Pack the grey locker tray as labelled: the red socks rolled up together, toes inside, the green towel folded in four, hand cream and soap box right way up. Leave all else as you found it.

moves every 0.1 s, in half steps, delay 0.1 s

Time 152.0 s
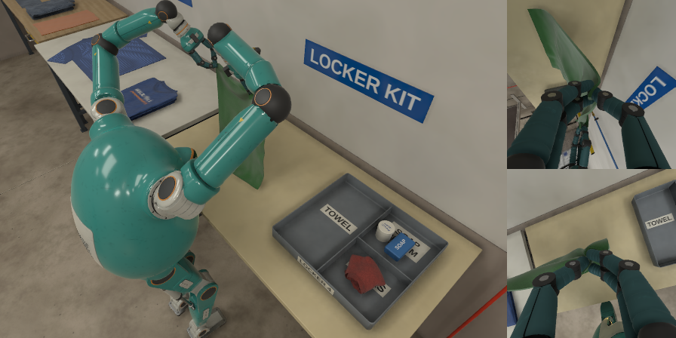C547 R496658493534590528541513410000t500488645i512501646m488502645e507616409 L459657537560580495563458565000t500505645i512496646m488498646e356640546

R568568556506500494500 L568566556504498493500
R564572555504500496500 L565572554504498493500
R561576552504500496500 L564576552
R561580549504500496500 L561580549503498497500e542530511
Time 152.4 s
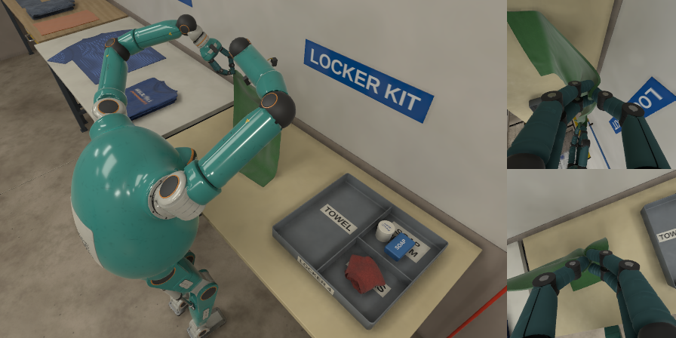C547 R510673505537588531541514410000t500488645i512501645m488502645e511625415 L474672549563578498560453565000t500505645i512496646m488498646e365647550

R561582549 L561580549503498497500
R558582549503500497500 L560582548503498497500
R552584547 L554584545
R534594528500500503500 L534592528499500501500
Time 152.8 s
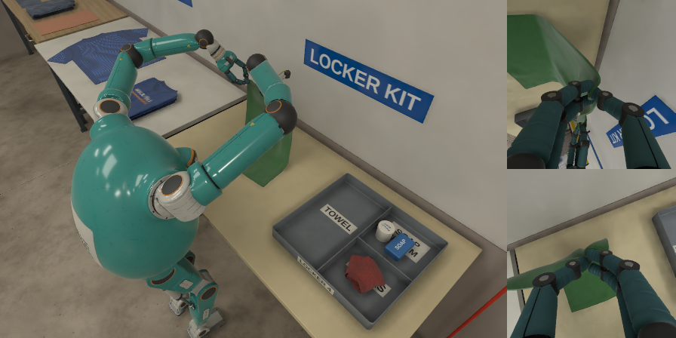C547 R523691516539586532542514410000t500488645i512501645m488502645e513636423 L487690560564577499559452564000t500505645i512496646m488498646e375655552

R508598506494500508500 L507598507496500507500
R474592480490500513500 L476592482493502516500
R452582461487500516500e510524496 L453582459492504520500
R440576449483500517500 L439576451490504521500
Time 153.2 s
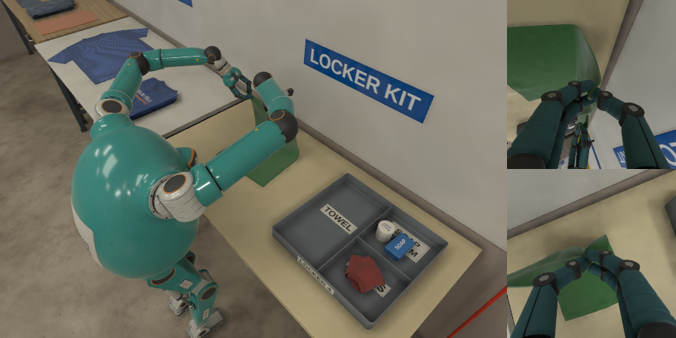C547 R522711515532591527541512410000t500488645i512501645m488502645e515647427 L486711559557582495564459565000t500505645i512496646m488498646e379663553

R438574449480500517500 L436574448490504524500
R436576448477500517500 L436574448490504527500
R435570446475502514500 L436570445490504527500
R433566448472502511500 L433566445490504527500e489504500
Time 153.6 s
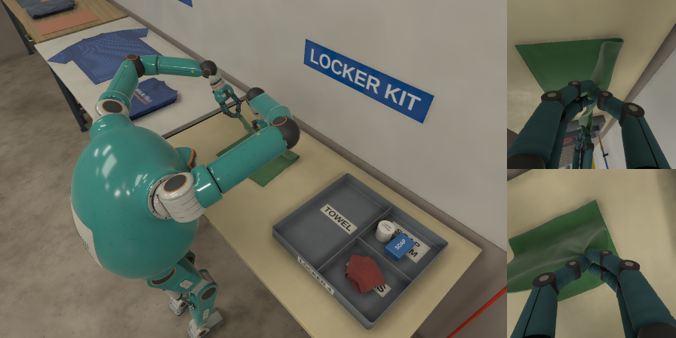C547 R509728504521597513539504408000t500488645i512501645m488502646e517652426 L472727548541590488572476566000t500505645i512496646m488498646e374666553

R433562451472502511500 L436562448490504527500
R446550458476502510500 L449550458494502523500
R465534470483502506500 L466536469496502516500
R483518486 L482516484497502508500
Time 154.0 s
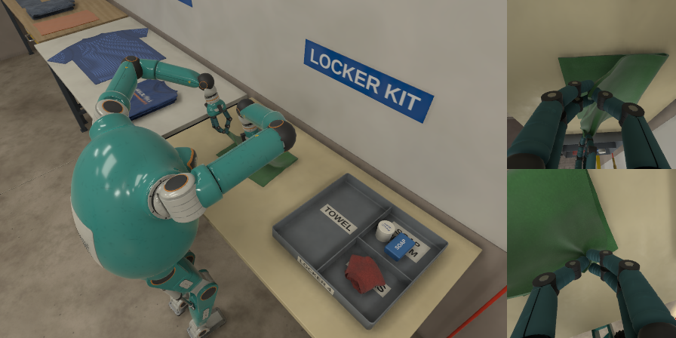C547 R496740493514599494538489408000t500488645i512501645m488502646e515658430 L459739537525595482575492565000t500505645i512496646m488498646e372667553

R494506494496500501500 L494506494
hold
hold
hold
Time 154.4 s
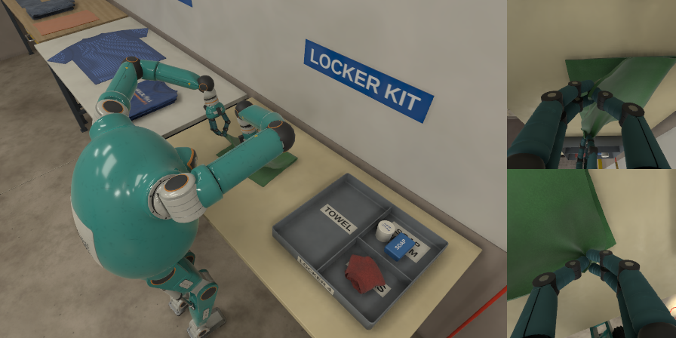C547 R495741492514599491538487408000t500488645i512501645m488502646e514660432 L458740536523595481576495565000t500505645i512496646m488498646e372668553

hold
R508510500494496497500 L501510496503496497500
R518524499489494492500 L501522490504492493500
R524536496482492487500 L499534484507488490500
R525538491480490486500 L499538482508486489500
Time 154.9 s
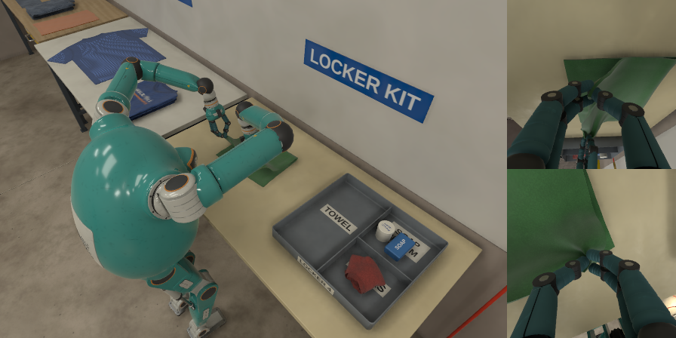C547 R496743492516598488540482410000t500488645i512501645m488502646e513661433 L458743535526595483574492567000t500505645i512496646m488498646e372669553

R516540490484492490500 L494538480506490492500
R504538487490494493500 L490536482503494494500
R494536483 L487534484501496496500
R489532483497500497500 L484534484
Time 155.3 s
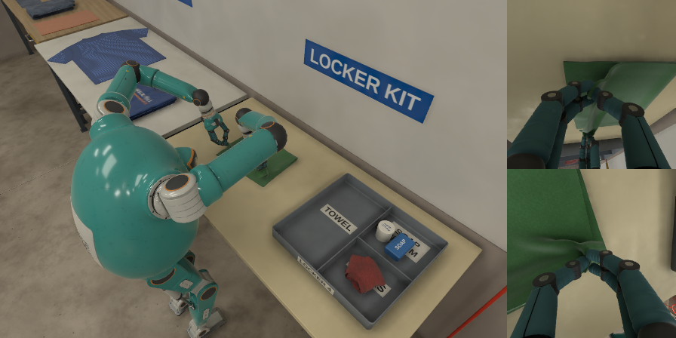C547 R500752489525594478543469415000t500488645i512501645m488502646e509666438 L457751531533594489568484571000t500505645i512496646m488498646e369672553

R487530484499500499500 L483532486
R486528486 L484528487
R493518490 L491516492
hold
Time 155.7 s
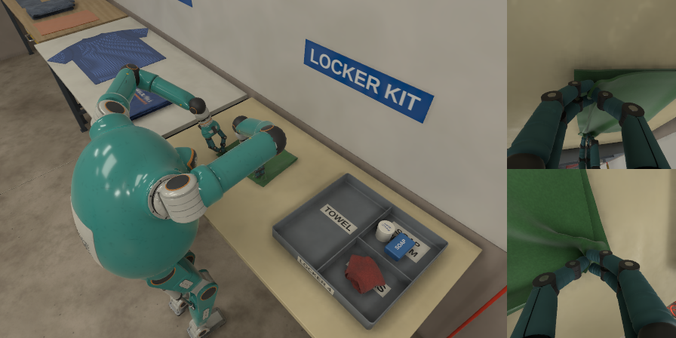C547 R497758486526594477543467416000t500488645i512501645m488502646e509670438 L454758528534593490568483572000t500505645i512496646m488498646e368676553

hold
hold
R500498500t500522488i500487492m500484491 L499498501t500479487i500517490m500516490
R499492501t500502497i500508500m500506499 L497492503t500501497i500496498m500494498
R493472507t500478501i500530502m500525502 L492472506501502501500t500526501i500478501m500471501e492474500
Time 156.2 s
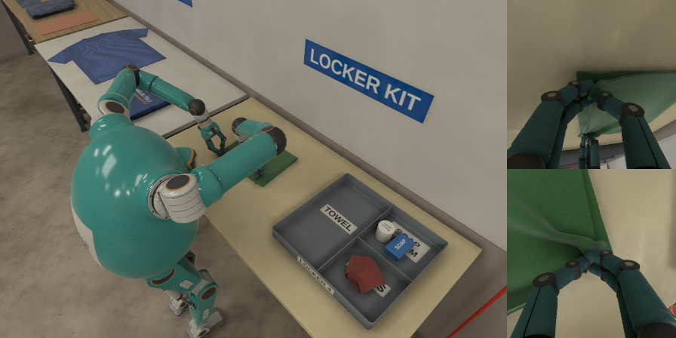C547 R497759486526594477543468416000t500488645i512501645m488502646e509670438 L454758527534593490568483572000t500505645i512495646m488498646e368676553

R486456514501500501500t500470501i500536502m500539501 L493456507504506501500t500533502i500464501m500465501
R479454521504496504500t500468501i500532501m500537500 L518454510508522503500t500534502i500465500m500468501
R476468524504492507500t500483500i500520499m500522499 L545468511513540504500i500478499m500479499
R480478526506490508500t500494500m500508499 L565478514517550506500i500492499m500490499
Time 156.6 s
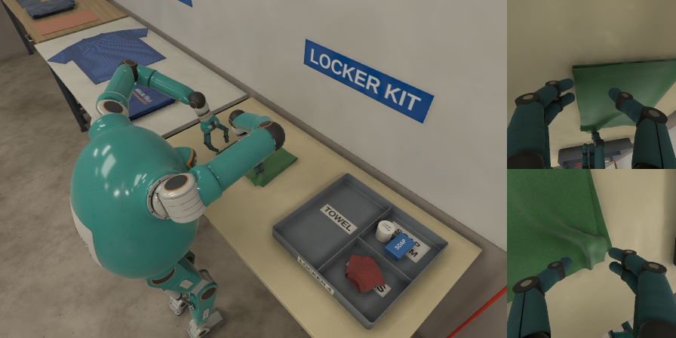C547 R493751489524595479545470416061t500459646i512535647m488538647e508666439 L456750529531595490576481563057t500538646i512462647m488464647e368671553

R482486524506490511500 L571486514517550506500
R483490523506490511500 L572490513517550506500t500501500
R483492523507490510500 L571492511518550504500
R482494521507490510500 L569492513518550504500
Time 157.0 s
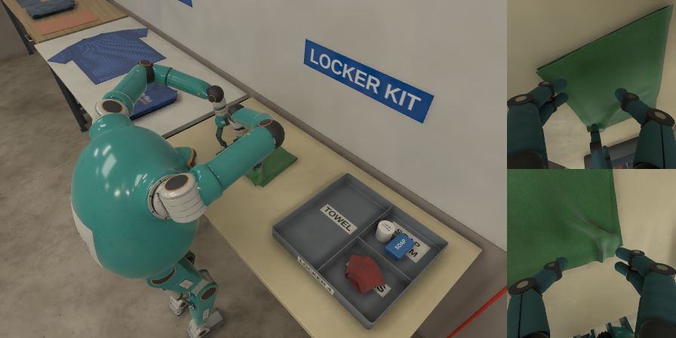C547 R489748495518597485553477419068t500456646i512542646m488542647e507664440 L471747532523597492594480528068t500543646i512458647m488458647e384672553

R483494523507490510500 L569492513518550504500
R484494521507490510500 L572492513518550504500
R484492521507490510500 L572494513520550506500
R483492523507490510500 L569494513520550506500
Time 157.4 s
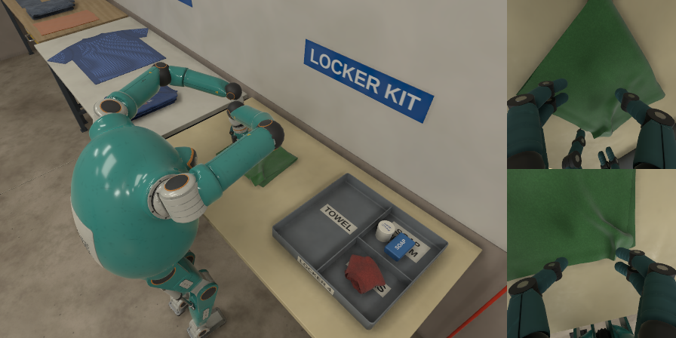C547 R485746499512599491561485422068t500457646i512542646m488542647e507665440 L486745535517598497598483489068t500543646i512458647m488458647e401672548

R483492523507490510500 L569492513518550504500
R482492521507490510500 L569492513518550504500
R482492521507492510500 L569494513518550504500
R486494520506492508500 L564494510517546503500
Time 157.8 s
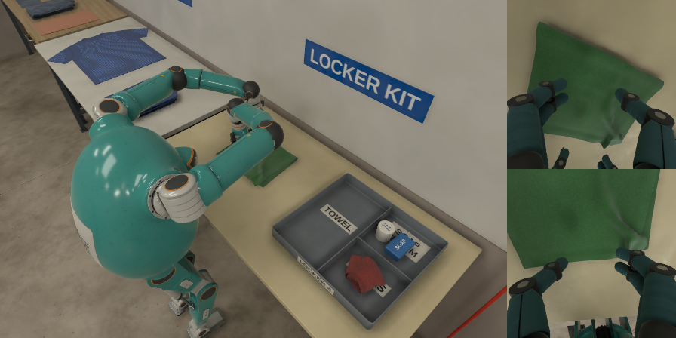C547 R481745504505600496567494426068t500457646i512542646m488542647e507666440 L501744539513599504587491452068t500543646i512458647m488458646e418673540

R489496517506492508500 L554494508514540503500
R492496511 L538496507511528503500
R494498506503498503500 L521500504507516501500
R496498504501498501500 L508498503
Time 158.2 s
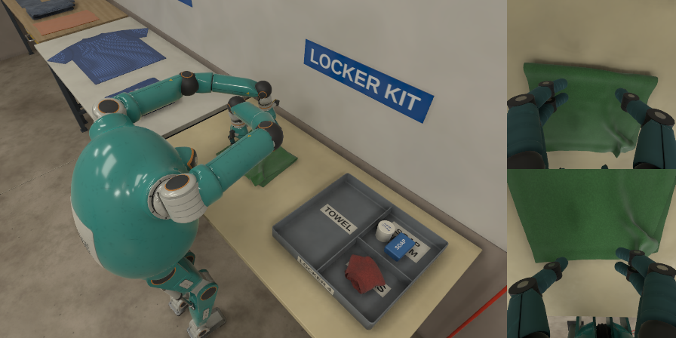C547 R479744508501600500570499429068t500457646i512542646m488542647e506667441 L511743540511599510572498430068t500543646i512458647m488458647e430673530

R499500501
L500500500
hold
hold
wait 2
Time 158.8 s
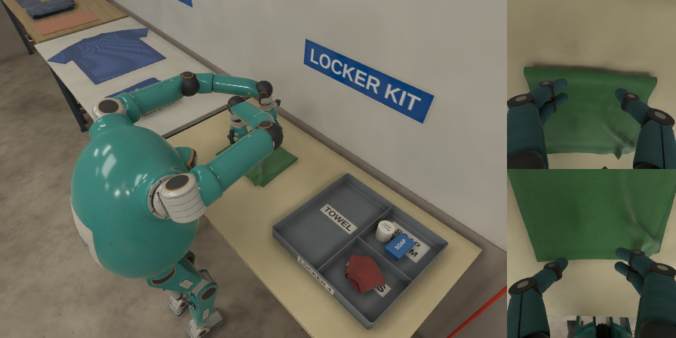C547 R479744508500600500571500430068t500457646i512542646m488542647e506667441 L511743541512599510571499430068t500543646i512458647m488458647e431673530

L499500499
hold
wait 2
R514506480500498500500t500508500i500491500m500492500
R527514459500494500500t500512500i500488500m500488500
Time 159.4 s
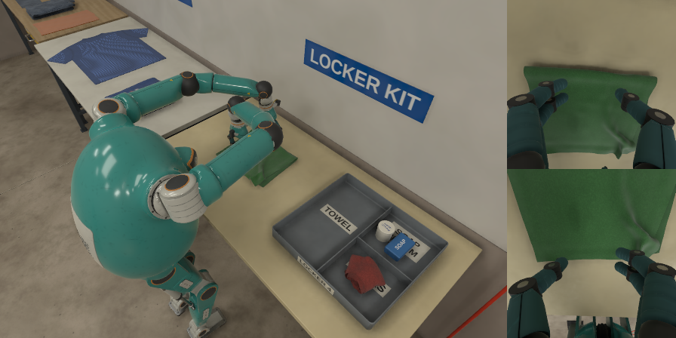C547 R479744508500600500571500430068t500457646i512542646m488542647e506667441 L511743540512599510571499430068t500543646i512458647m488458647e431673530

R537518446500492500500t500512500i500488500m500488500
R539518443500492500500t500512500i500488500m500488500
R539520443500492500500t500504499i500498500m500498500e538496450
R537522446500492500500t500513496i500491498m500491498
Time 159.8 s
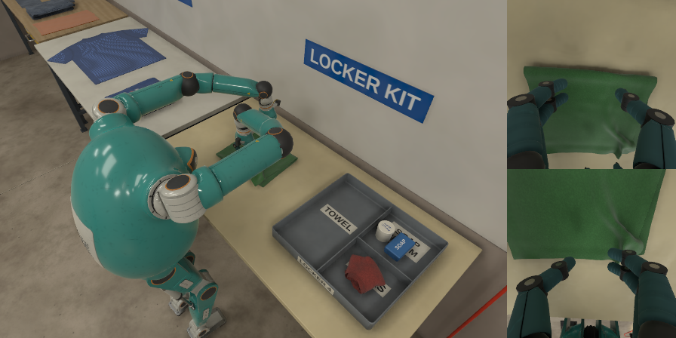C547 R486747497500600500574500433044t500469646i512530647m488530647e514667432 L511743540512599510571499430068t500543646i512458647m488458647e431673530

R530524456500494500500t500504500i500495500m500495500
R523526466500496500500t500510498i500492499m500492499
R516526479t500499502i500499501m500499501
R510526487497498500500t500506499i500496499m500495499
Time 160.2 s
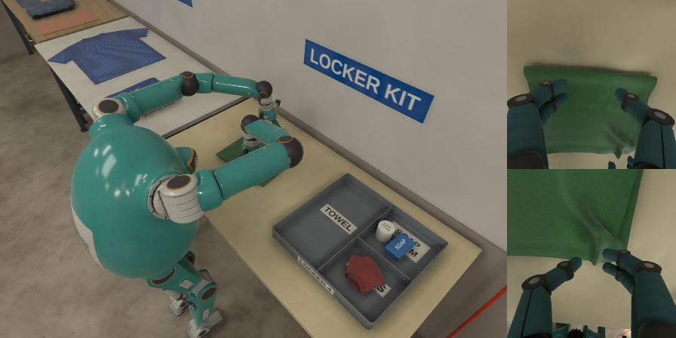C547 R492752488500600501577500437028t500478645i512523646m488523646e520668423 L511743540512599510571499430068t500543646i512458647m488458646e431673530

R506528494t500496502i500501501m500501501
R503530497500500500500t500497501
R500532500i500502501
R500530500
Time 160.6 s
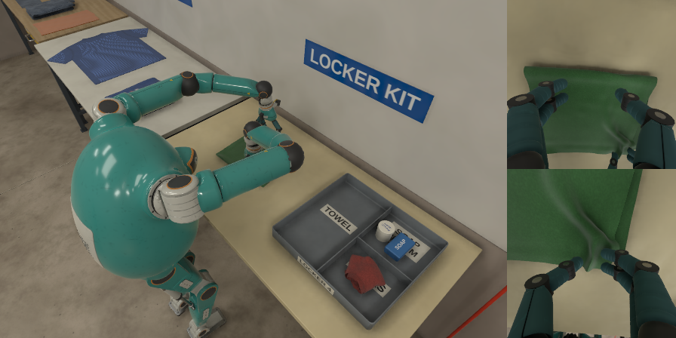C547 R494758486500600500578500438027t500478645i512522646m488522647e521671422 L511743541512599510571499430068t500543646i512458647m488458646e431673530

R500518500
Rt500499500i500501500m500501500
hold
hold
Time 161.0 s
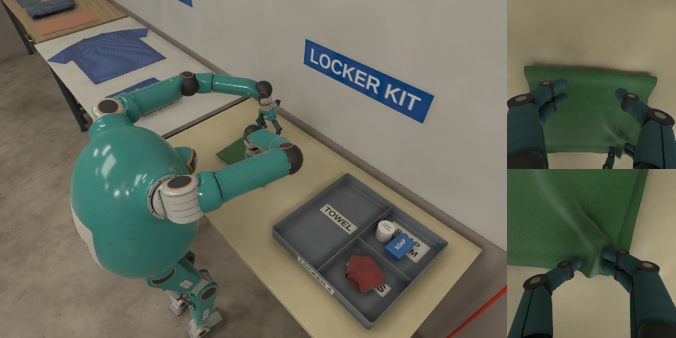C547 R494761486500600500578500437028t500477645i512522646m488522647e520673422 L511743540512599510571499430068t500543646i512458647m488458647e431673530

R504506496t500494500i500505500m500505500
R507504493t500484500i500515500m500515500
R510504490t500475499i500526500m500526499 L501498501
R513504490t500474499i500528500m500527499
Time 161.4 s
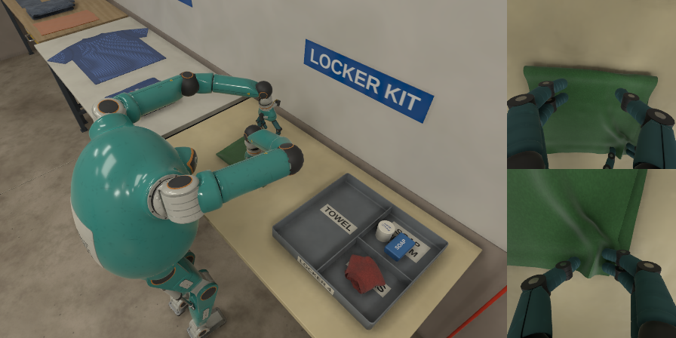C547 R494761485500600500578500437034t500473645i512524646m488525646e521673422 L511743540512599510571499430068t500543646i512458647m488458647e431673530

R513504490t500479498i500524499m500523498
R511504489t500486499i500518499m500515499
R508504491t500496500i500506500m500505500
R507504493t500512501i500490501m500490501
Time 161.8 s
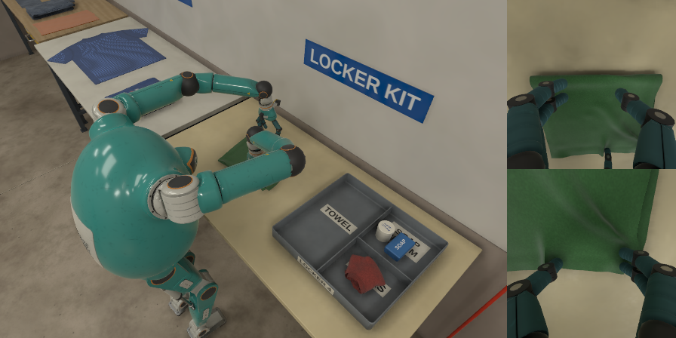C547 R496761484500600500578500437085t500448644i512548645m488551645e522673420 L511743541512599510571499430068t500543646i512458647m488458647e431673530

Rt500525500i500480500m500479501
R503500497t500534496i500473498m500472499
R500480500t500530494i500475497m500475497
R496456504t500520495i500481497m500481497
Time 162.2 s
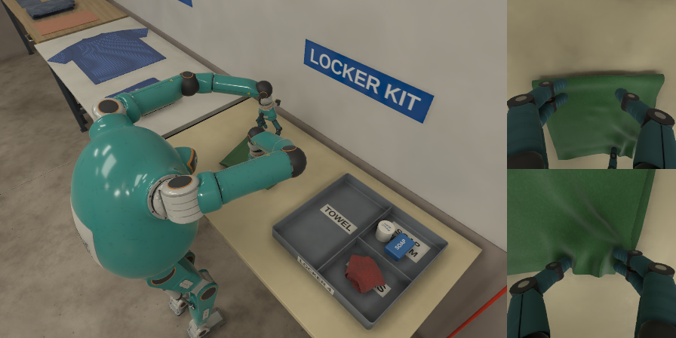C547 R497761483500600500578500437050t500468644i512534645m488536646e522673419 L511743540512599510571499430068t500543646i512458647m488458647e431673530

R480442526500504500500t500508499i500489499m500489499
R461444545500506500500t500485506i500510503m500508503
R446458562500508500500t500474506i500522504m500520504
R442470569500510500500t500473504i500524503m500523503
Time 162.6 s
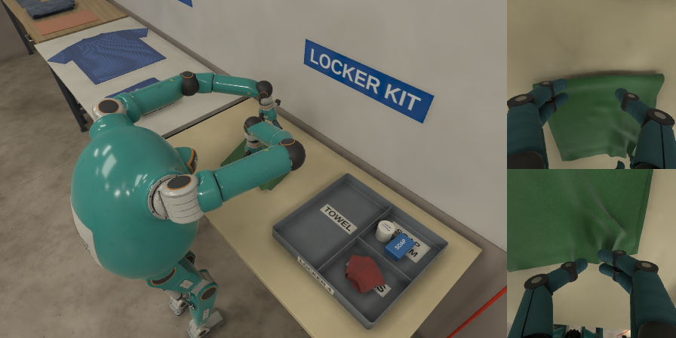C547 R493751488500600500576500436018t500484641i512518644m488519644e520668423 L511743540512599510571499430068t500543646i512458647m488458647e431673530

R442478569500510500500
R446480565500510500500
R458484551500508500500
R470490533500506500500
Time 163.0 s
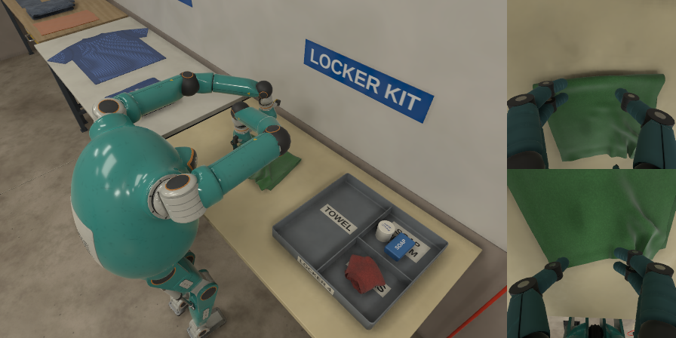C547 R481745503500600500571500430066t500458646i512541647m488541647e510667437 L511743541512599510571499430068t500543646i512458647m488458646e431673530

R487496516
R497498506
hold
hold
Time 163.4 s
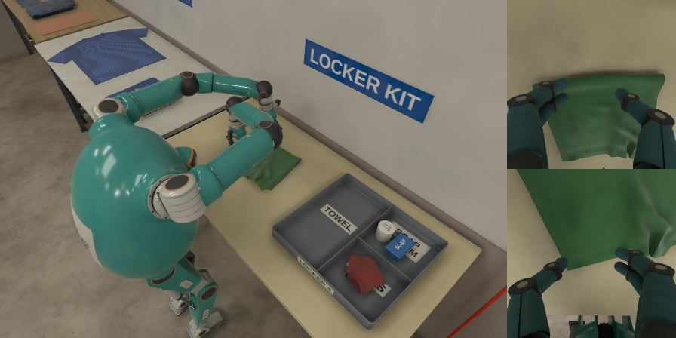C547 R477744507501600500570499428068t500457645i512541647m488542647e506667441 L511743541512599510571499430068t500543646i512458647m488458647e431673530

R516502482507498507500
R532504462513494513500e556498440 L497500497
R551504443517492520500 L483504483499498501500
R559502432521492524500 L463506466497498503500
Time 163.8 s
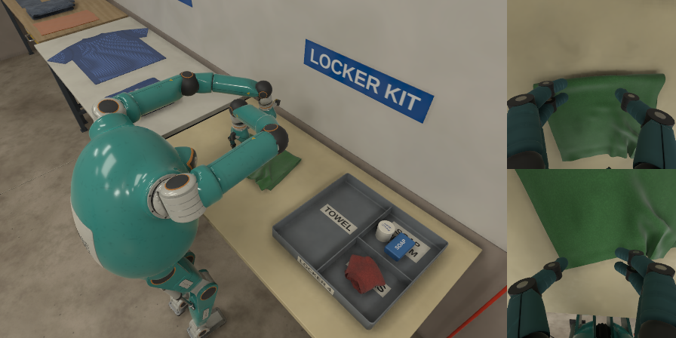C547 R480744504496600504571506430068t500457645i512541647m488542647e512667435 L511743540512599510571499430068t500543646i512458647m488458647e431673530

R565504426523492525500 L442508451494496506500
R561506428521490524500 L428510437493494507500e458486534
R555512436518490521500 L421512429493494507500
R547516448516494518500 L419512428494494508500
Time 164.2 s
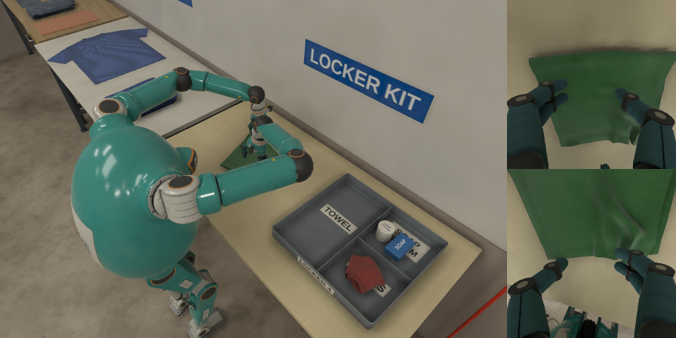C547 R493745489478596519572529437068t500457645i512541647m488542647e527671408 L500745530509599508573499432068t500543646i512458647m488458647e423671537

R531524463511496514500 L419514431493494510500
R520528477509496508500 L422514431492494509500
R510532490 L429518438493494507500
R504536496500500503500 L439522448494494506500
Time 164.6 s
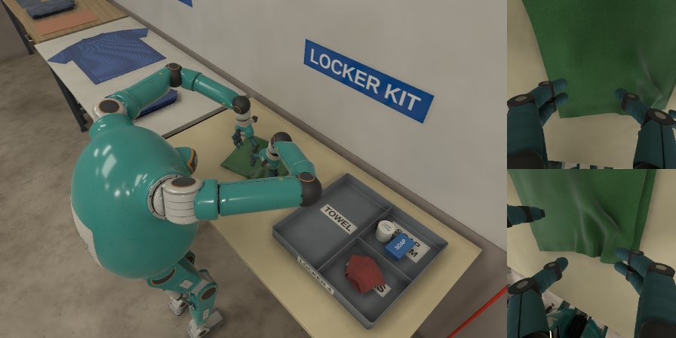C547 R500749480467590527571543444068t500457645i512541647m488542647e530677393 L483747514504600503576499435068t500543646i512458647m488458647e415670542

R500536500 L457526463496496504500
R500532500 L474530477496498504500
R500520500 L489534486
R500508500 L496538493
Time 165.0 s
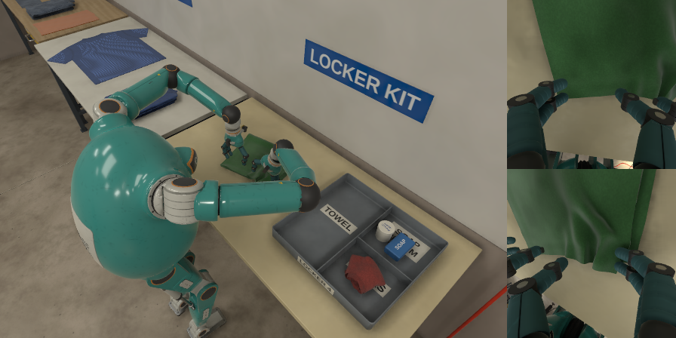C547 R500756480466590527570544444068t500457645i512541647m488542647e530681393 L473753506501600500578500438068t500543646i512458647m488458647e412673544

L499538499
Ri500502500m500501500 L501534501
Rm500501499 L501520501
hold
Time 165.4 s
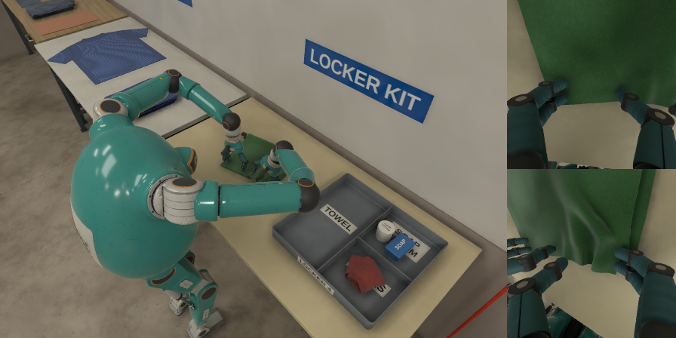C547 R500757480466590527570543444067t500457645i512541647m488541647e530681393 L472760505500600500578500438068t500543646i512458647m488458646e413678543

hold
Ri500503500m500502500 L494504508500502500500
L490504516
L487504521500504500500t500499500m500500501
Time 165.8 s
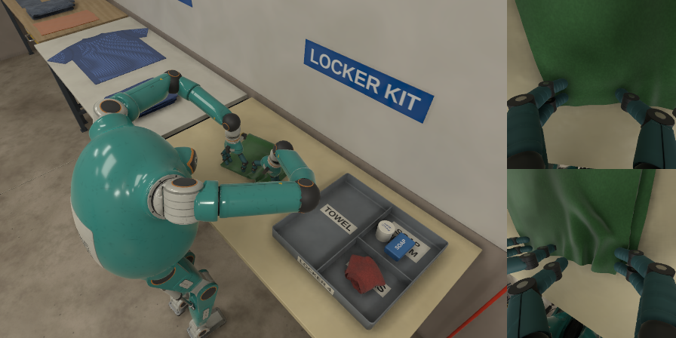C547 R500757480466590527570543444067t500457645i512541646m488541646e529681394 L472761506500600500578500437068t500544646i512459646m488458646e413678543

L487504521
Ri500504500m500502501 L487504521500504500500
Rm500503501 L486504520500504500500
L486504520500504500500t500499499i500498500
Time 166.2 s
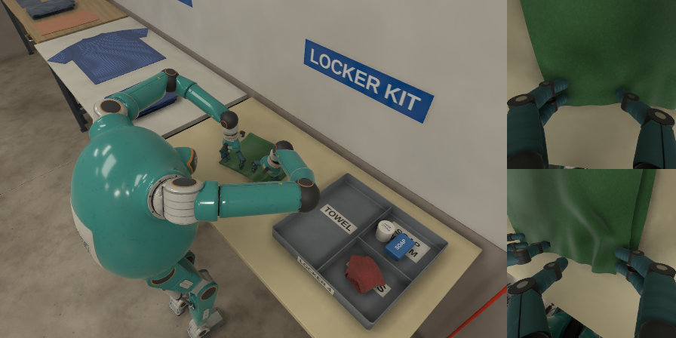C547 R500757480466590527570543444067t500457645i512541646m488542646e530681394 L469761510500600500576500435067t500543646i512459646m488459647e409677545

L486504520500504500500m500498500
L492504514
Lt500499500i500498501m500497500
Ri500504501 Li500497501
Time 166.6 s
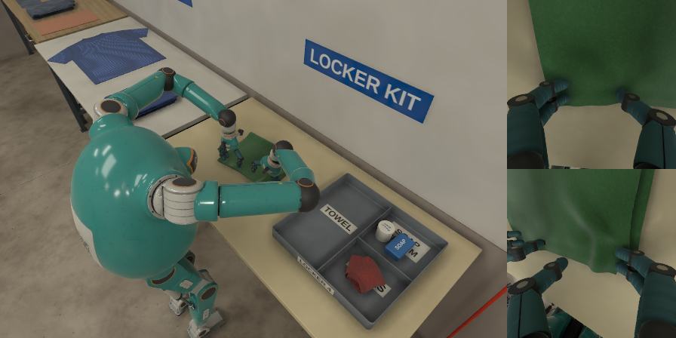C547 R500757480466590527570544444068t500457645i512541646m488542647e530681394 L467761512500600500574500433067t500543645i512459646m488459647e406677546

hold
L499498504m500497500
L500474503i500497500e499478504
L508448506i500496500m500496500
Ri500505500 L540440517501500496500i500499500m500499500
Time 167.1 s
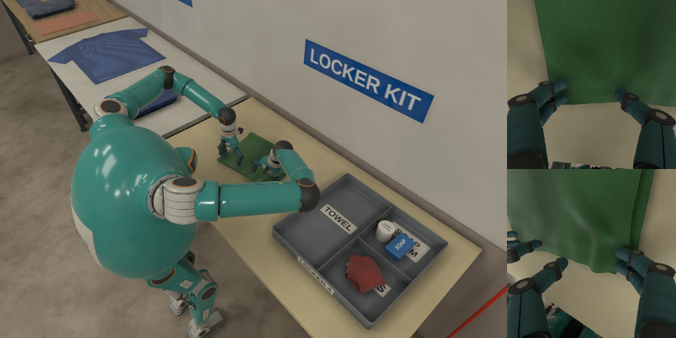C547 R500757480466590527570543444068t500457645i512542647m488542647e530681394 L468757513500600500575500433068t500543645i512457647m488457647e406675546

R500500500 L572448532503500494500t500500501i500501500m500501500
R499478501500500500500 L591466542504500496500
R494454506497500497500i500504500 L596478545506500494500t500501500
R476446524490502487500i500501500m500500499 L596482545506500494500
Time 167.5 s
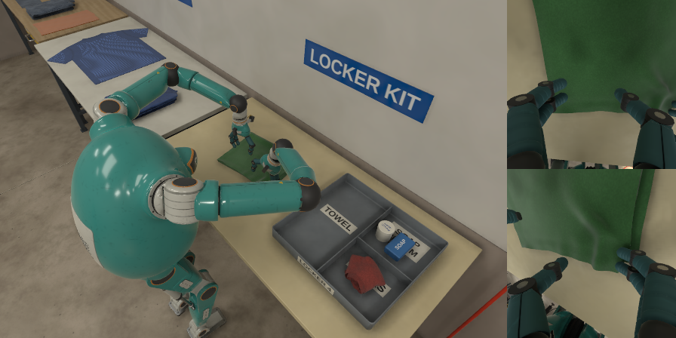C547 R500754480466590527571543444070t500457645i512545647m488544647e530680393 L483748520503600503575500433068t500543646i512457647m488457647e412670544

R455456545482504479500i500497500m500499500e483446588 L596484548506500492500
R444472557477504475500m500498500 L593486548506500492500
R445484558477504472500i500497500 L588488545504500493500
R445490555476504473500 L569492532504500496500
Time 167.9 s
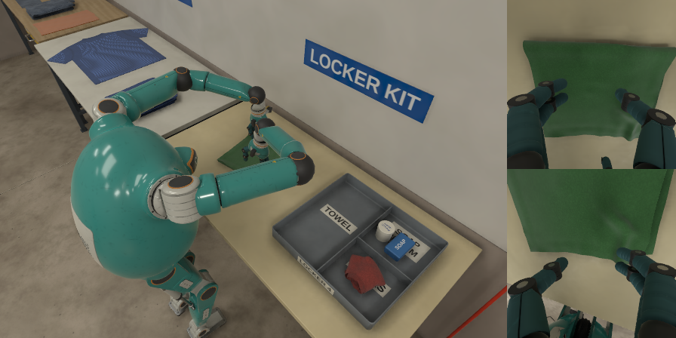C547 R491745490482597515574524437069t500457645i512543647m488543647e527670409 L503744531508600506575498433069t500543645i512457647m488457647e425671535

R449490551479504476500 L547494521504498496500
R459492538484502482500 L521498510
R472496526490502487500 L504500504
R487498513496502493500
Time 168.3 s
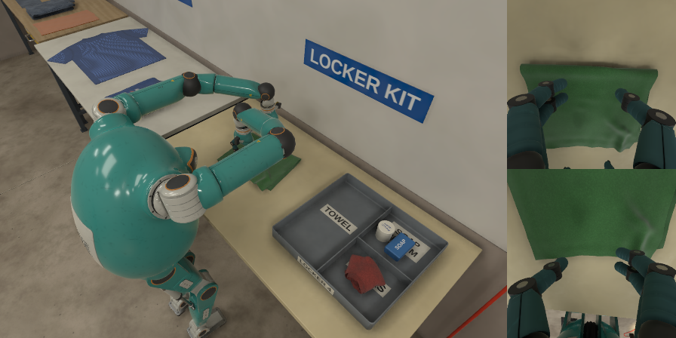C547 R482744499498600501575502434068t500457645i512543647m488542647e515666431 L512743535509599508575498434069t500543645i512457647m488457647e433672528

hold
hold
hold
R501516501500498500500t500504500i500496500m500496500 L499516499t500496500i500504500m500504500
